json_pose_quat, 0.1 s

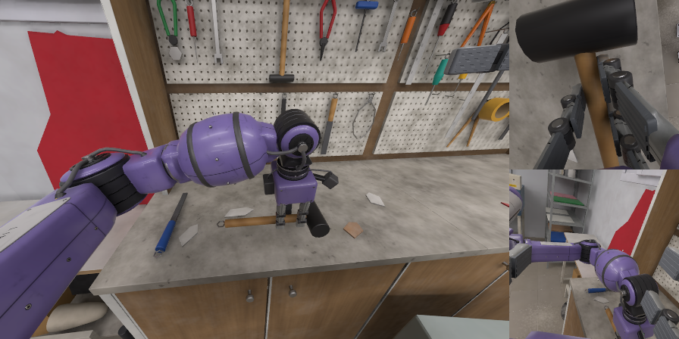R 288 -189 456, 34 94 -7, 94 -34 0, 128. L 508 -134 87, 18 -10 -98, -98 3 -19, 21. Camera 180 -9 416, 87 -9 -48, -10 -99 0
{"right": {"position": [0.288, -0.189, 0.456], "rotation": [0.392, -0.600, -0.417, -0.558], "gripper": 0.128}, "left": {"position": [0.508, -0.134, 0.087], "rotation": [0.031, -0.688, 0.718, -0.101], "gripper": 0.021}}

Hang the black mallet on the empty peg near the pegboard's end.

{"left": {"position": [0.508, -0.134, 0.099], "rotation": [0.030, -0.688, 0.718, -0.102], "gripper": 0.000}}
